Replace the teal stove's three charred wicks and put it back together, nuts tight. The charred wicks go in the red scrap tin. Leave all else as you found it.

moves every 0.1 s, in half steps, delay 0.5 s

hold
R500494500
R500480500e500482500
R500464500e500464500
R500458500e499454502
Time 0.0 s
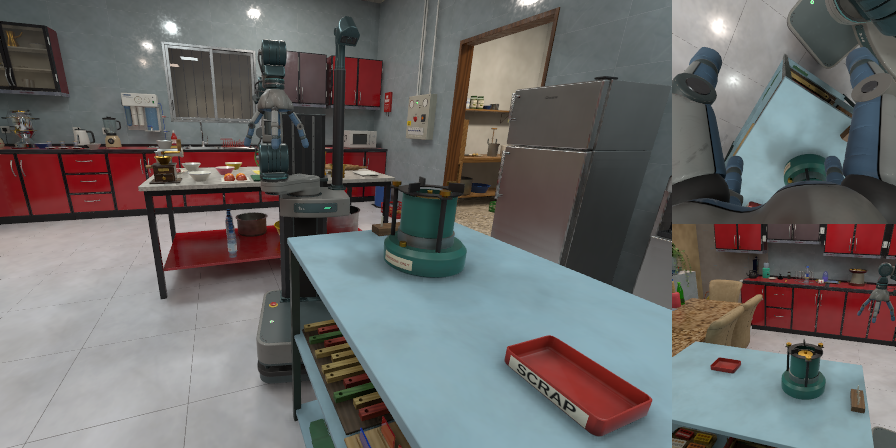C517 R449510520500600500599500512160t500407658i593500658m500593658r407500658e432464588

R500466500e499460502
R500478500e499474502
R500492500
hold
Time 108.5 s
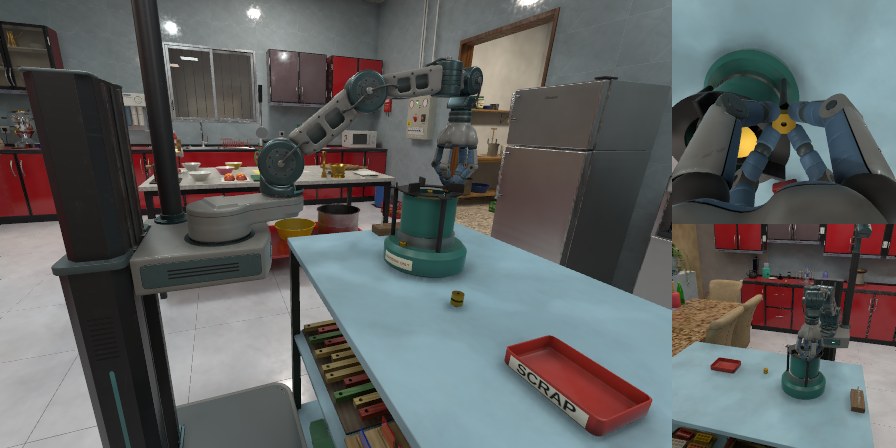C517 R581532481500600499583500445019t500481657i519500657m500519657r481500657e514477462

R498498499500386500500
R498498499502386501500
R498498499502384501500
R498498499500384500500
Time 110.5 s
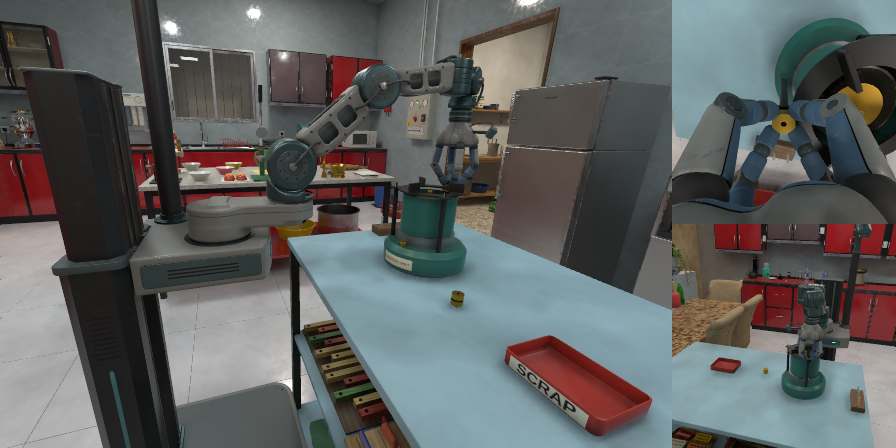C517 R581532481500600500402500519024t500478657i522500658m500521657r479500657e518476454

R500500500500616500500
R497500501502616501500
R497500501500614500500
R501500498500614500500
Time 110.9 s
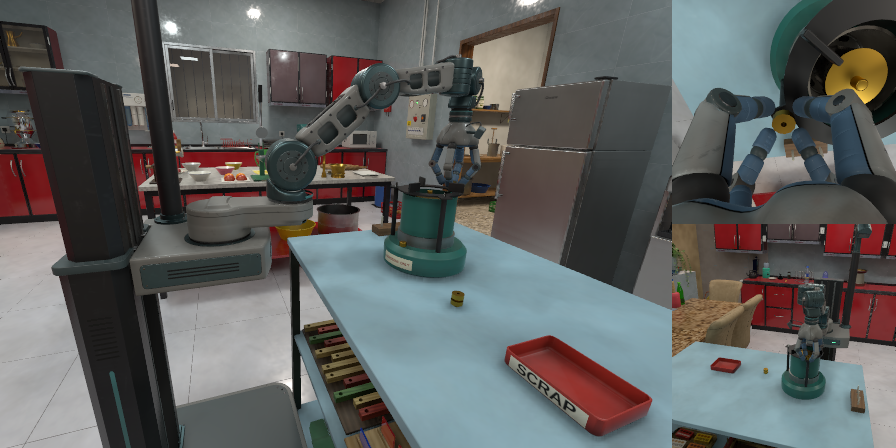C517 R581532481500600500429500571035t500473657i527500658m500527657r473500657e519476453

R501502498500616500500
R498500499500616500500
R498500499500616500500e496500509
R500500500500616500500
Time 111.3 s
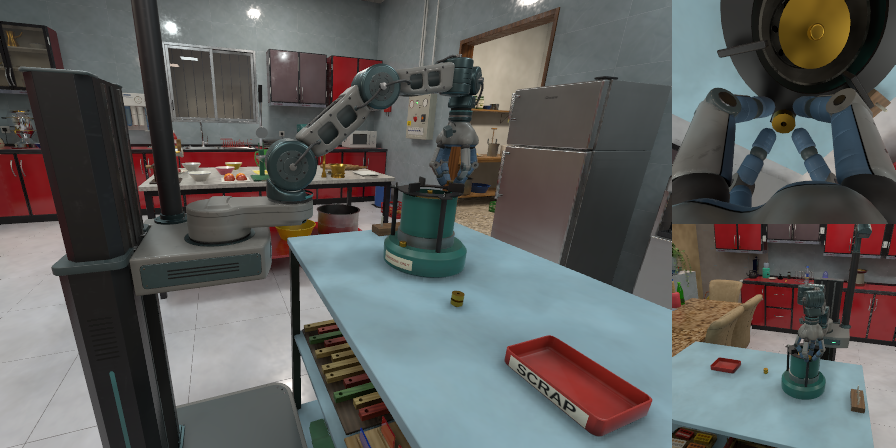C517 R581532481500600500504500600035t500473657i527500658m500527657r473500657e518476453

R499502502500616500500
R500500500500614500500
R501500498500614500500
R500498500500614500500
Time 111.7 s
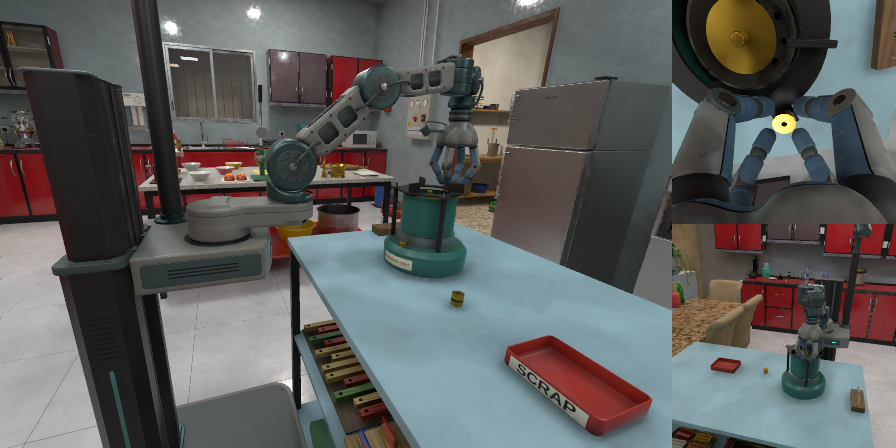C517 R581532481500600500576500565035t500473657i527500658m500527657r473500657e518476454

R499498502500616500500
R500498500500616500500e484502526
R500498500498614499500
R502498501498614499500
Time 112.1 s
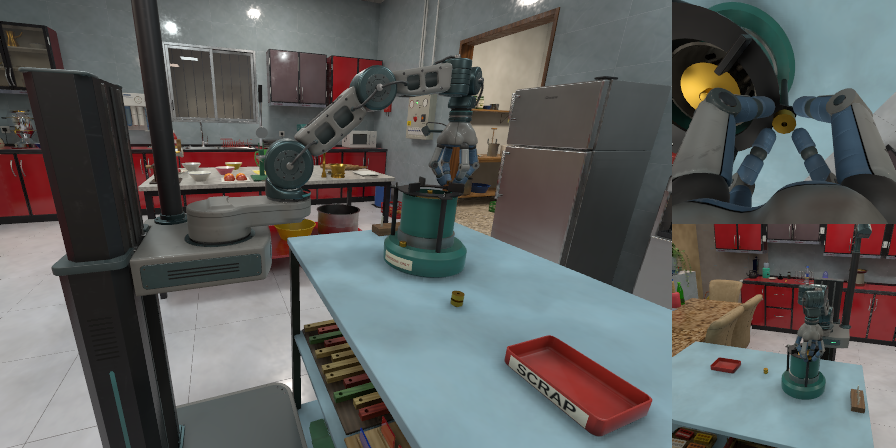C517 R581532481500600500599500488035t500473657i527500658m500527657r473500657e517476458

R501498503500614500500
R503498499500614500500e493508525
R503496499500614500500
R500498504500610500500
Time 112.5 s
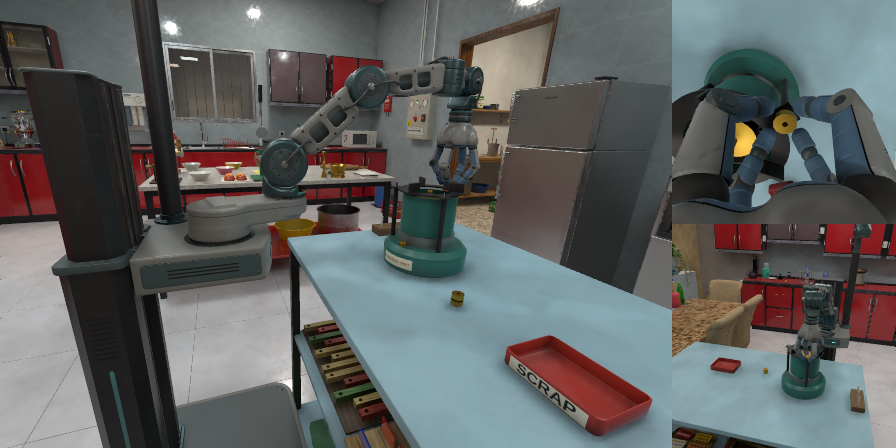C517 R581532481500600500558500418035t500473657i527500658m500527657r473500657e513475463

R500500504501602498500
R500504496498586499500t500504500i494500500m500495500r504500500
R499502497498560499500
R498502499498536499500t500504500m500495500r504500500
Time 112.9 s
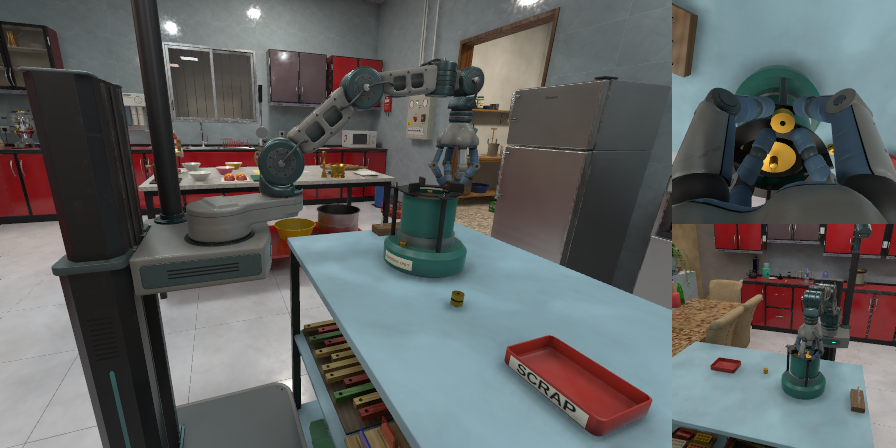C517 R581532480499600500479500402035t500473657i527500658m500527657r473500657e511477468

R499502502500516500500t500504500i494500500m500495500r505500500
Rt500504500i494500500m500495500
Rt500504500i499500500m500495500r505500500
Rt500502499i495500497m500496498r504500498
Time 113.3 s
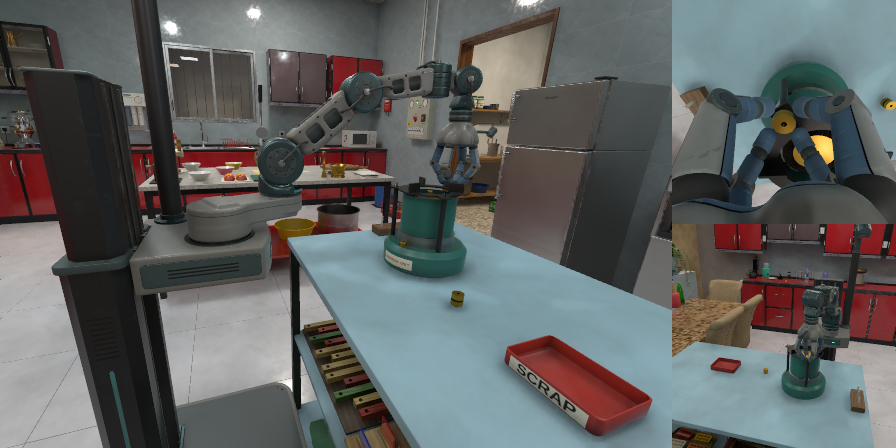C517 R581532481500600500426500433029t500476657i523500658m500524658r476500657e511476469

Rt500509495i483500491m500485492r515500492
R500500500500488500500t500516491i473500484m500475484r524500485
R500500500500472500500t500512493i478500488m500479488r520500489
R500498500500444500500m500480489
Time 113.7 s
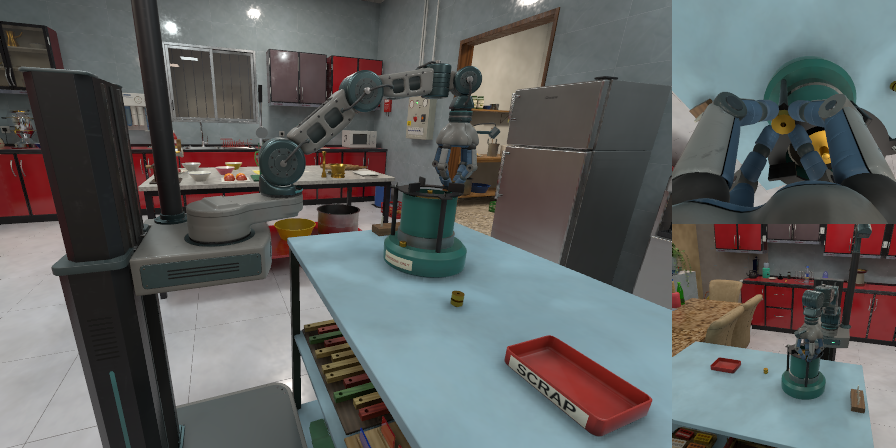C517 R581532481500600500421500438022t500479658i520500659m500520658r479500658e511476470

R500498500500420500500t500511494
R500498500500402500500t500513494i476500487m500478487r522500488
R500498500500392500500t500515492i474500484m500475485r524500486e500504489
R500498500500386500500t500517491i471500482m500473483r527500484
R499498502500384500500
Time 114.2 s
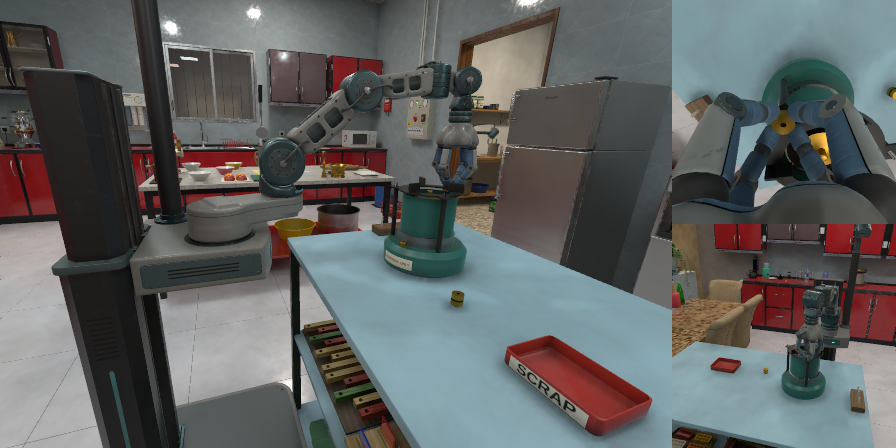C517 R581533481500600500431500428019t500480656i519500657m500518657r481500657e511476469

R499498502500384500500e515504476
R498498499500386500500
R498498499502386501500
R498498499502386501500
